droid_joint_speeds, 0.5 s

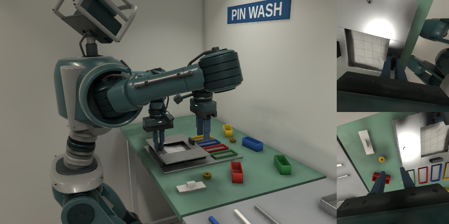R joints 113 50 -110 127 -80 80 -105, 355 -175 145, 2 0 -100, 2 100 0, 40. L joints 82 12 -96 126 79 -88 24, 247 -7 58, 0 0 -100, -100 1 0, 12. Torso joints 397. Base. Camera -78 -988 484, 34 90 -27, 93 -36 -4

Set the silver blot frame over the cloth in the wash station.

[0.00, 0.00, 0.00, 0.00, 0.00, 0.00, 0.00, 0.64, -0.04, 0.00, -0.05, -0.01, -0.07, 0.03, 0.00, 1.00, 0.000, 0.000, 0.000, 0.000]
